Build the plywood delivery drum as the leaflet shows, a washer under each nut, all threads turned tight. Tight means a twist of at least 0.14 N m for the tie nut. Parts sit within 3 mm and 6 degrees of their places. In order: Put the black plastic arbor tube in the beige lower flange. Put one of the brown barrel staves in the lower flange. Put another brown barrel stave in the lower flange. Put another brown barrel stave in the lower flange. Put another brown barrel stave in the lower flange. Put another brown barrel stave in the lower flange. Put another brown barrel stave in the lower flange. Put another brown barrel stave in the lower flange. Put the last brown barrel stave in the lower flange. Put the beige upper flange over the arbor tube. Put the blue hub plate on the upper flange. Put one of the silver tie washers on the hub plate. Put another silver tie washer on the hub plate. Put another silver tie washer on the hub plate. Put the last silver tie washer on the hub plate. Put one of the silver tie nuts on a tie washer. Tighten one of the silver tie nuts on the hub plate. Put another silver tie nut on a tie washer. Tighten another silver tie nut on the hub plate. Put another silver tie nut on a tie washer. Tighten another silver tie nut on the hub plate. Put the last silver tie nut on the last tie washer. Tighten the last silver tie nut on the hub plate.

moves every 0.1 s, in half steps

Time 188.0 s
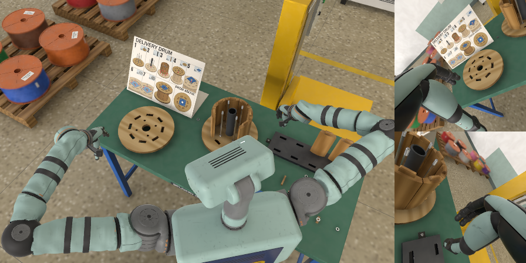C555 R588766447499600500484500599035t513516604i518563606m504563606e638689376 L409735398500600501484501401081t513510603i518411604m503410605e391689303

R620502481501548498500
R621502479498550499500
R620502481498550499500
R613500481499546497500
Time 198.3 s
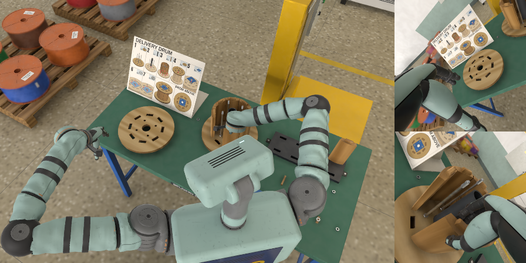C555 R532780448500600498509502600025t512521605i518557605m503558605e594700411 L409735398500600501484501401081t513510603i518411604m503410605e391689303

hold
Rm500501500
Rm500501500
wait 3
R505484498t500496500i500504500m500504500
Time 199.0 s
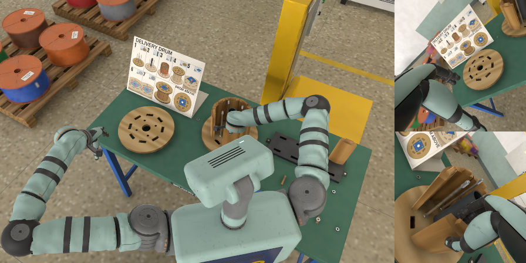C555 R532780448500600498509502600028t512519605i518559605m503560605e594700411 L409735398500600501484501401081t513510603i518411604m503410605e391689303

R508460497
R518444496503502499500m500503500
R530444490503502499500
R548454491502504501500
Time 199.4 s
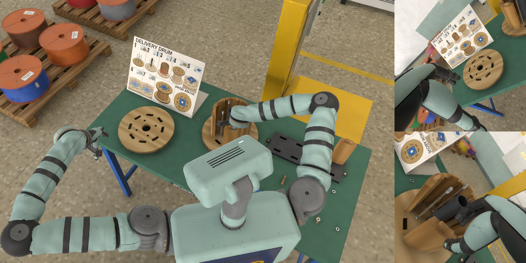C555 R536769447500600500510500600035t512515605i518563605m504563605e599693408 L409735398500600501484501401081t513510603i518411604m503410605e391689303

R563464492502506501500
R580478489500510500500
R595490486498512499500
R608496483498512499500
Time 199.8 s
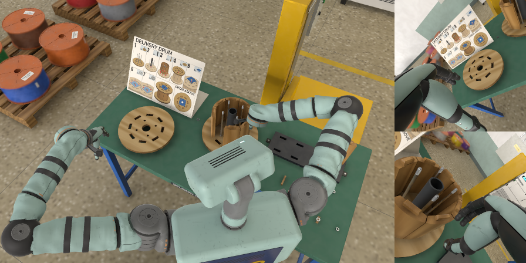C555 R555765445500600500517500599036t512515605i518563605m503563605e613689401 L409735398500600501484501401081t513510603i518411604m503410605e391689303

R616498481500512500500
R620500481500512500500
R620500481499512497500
R620502481499512497500
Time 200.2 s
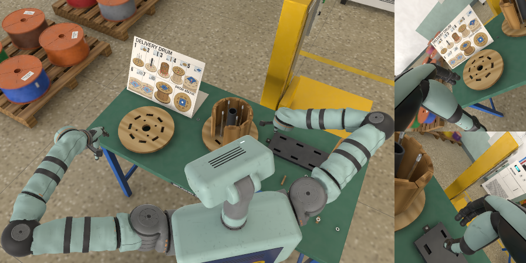C555 R581765440500600500526500597036t512515605i518563605m503563605e632690385 L409735398500600501484501401081t513510603i518411604m503410605e391689303

R620502481500512500500
R619500482500512500500
R617500482498512499500
R618500480499512497500
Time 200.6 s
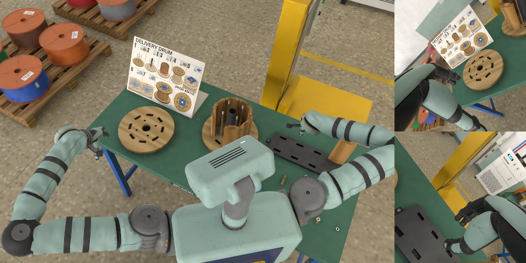C555 R608766437500600499534501594036t512515605i518563605m503563605e644692365 L409735398500600501484501401081t513510603i518411604m503410605e391689303

R618500480501512498500
R617500482500512500500
R619500482500512500500
R613498481501512498500e511512443
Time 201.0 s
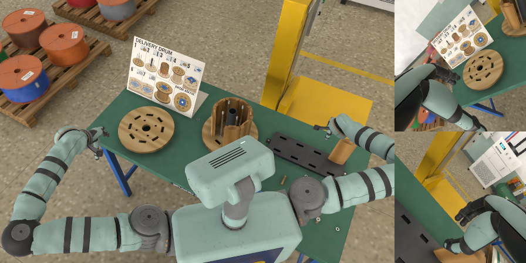C555 R634767432500600500543501590036t512515605i518563605m503563605e649693349 L409735398500600501484501401081t513510603i518411604m503410605e391689303

R604498481501512498500
R589500485500510500500
R569502488500508500500
R547504492501506498500
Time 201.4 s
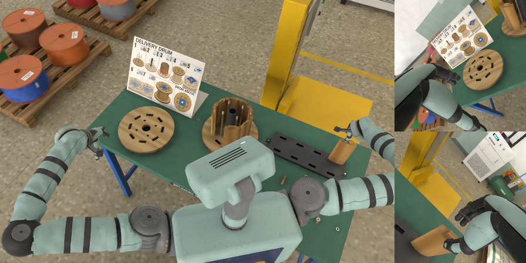C555 R652768430499600500549501587036t512515605i518563605m503563605e650695341 L410735398500600501484501401081t513510603i518411604m503410605e391689303

R528506494
R513506496
hold
hold
hold
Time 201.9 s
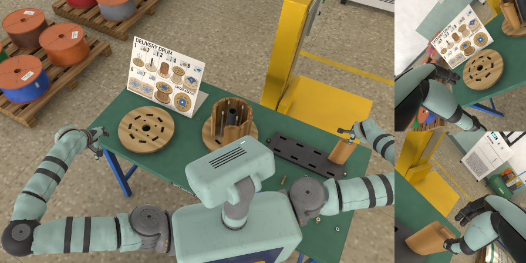C555 R655769429500600500549500587036t512515605i518563605m503563605e650695341 L409735398500600501484501401081t513510603i518411604m503410605e391689303

hold
hold
R496496498
hold
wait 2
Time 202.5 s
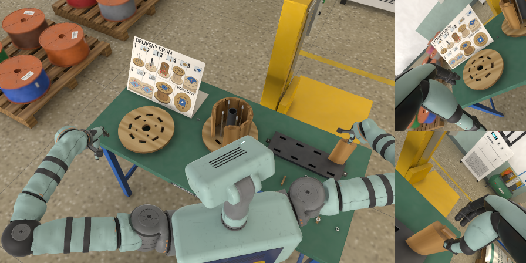C555 R654769429500600500549500587036t512515605i518563605m503563605e650695341 L409735398500600501484501401081t513510603i518411604m503410605e391689303

R505512496
R510528494
R510532494
R506532496
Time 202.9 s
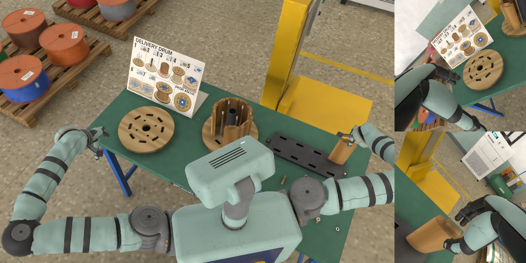C555 R656775428500600500549500587036t512515605i518563605m503563605e650695343 L409735398500600501484501401081t513510603i518411604m503410605e391689303

R504530497
R499524497
R499512497
hold
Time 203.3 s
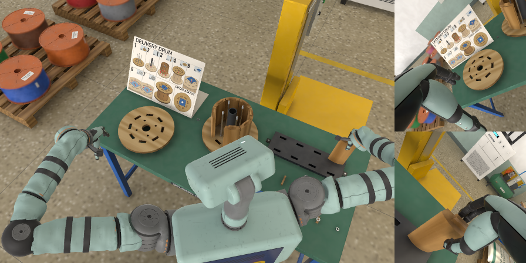C555 R656780428500600500549500587036t512515605i518563605m503563605e650695346 L409735398500600501484501401081t513510603i518411604m503410605e391689303

hold
Rt501504500i500497500m500497500
Rt501510500i500492500m500492500
Rt500513500i500488500m500488500
Rt500504500i500495500m500496500
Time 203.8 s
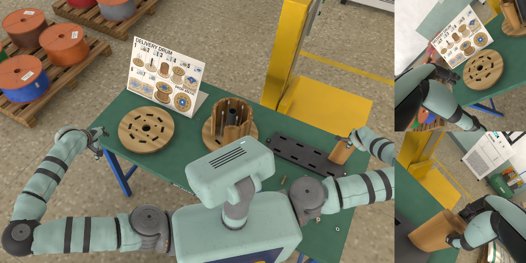C555 R656780428500600500549500587018t513524605i518555606m503555606e650695346 L409735398500600501484501401081t513510603i518411604m503410605e391689303

Rt500506498i499496499m500498499
Rt501513495i499493497m500497498
Rt502520493i499488496m500494498
Rt502518494m500494498
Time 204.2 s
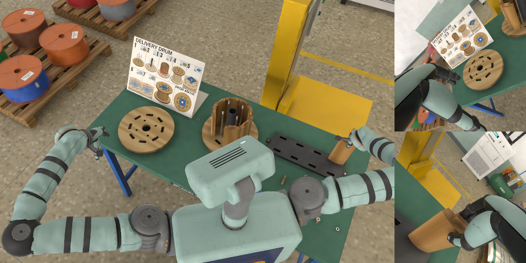C555 R656780428500600500549500587015t513527604i517554605m503555605e650695346 L410735398500600501484501401081t513510603i518411604m503410605e391689303

Ri500488496m501494498
R499488497m501493498
R499482497
R499476497
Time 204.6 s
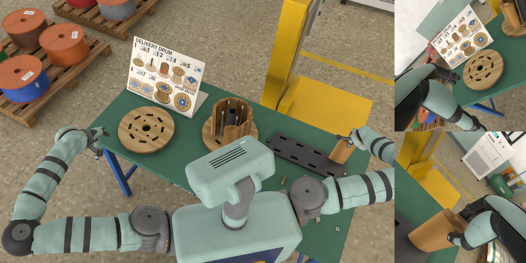C555 R656779428500600500549500587015t513527604i518554605m504554605e650695345 L410735398500600501484501401081t513510603i518411604m503410605e391689303

R499474497
R501476498
R500482500
R500488500
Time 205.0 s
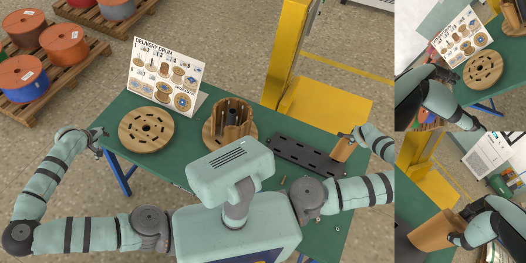C555 R656774428500600500549500587015t513527604i518554605m504554605e650694343 L409735398500600501484501401081t513510603i518411604m503410605e391689303

hold
R499496497
hold
hold
hold
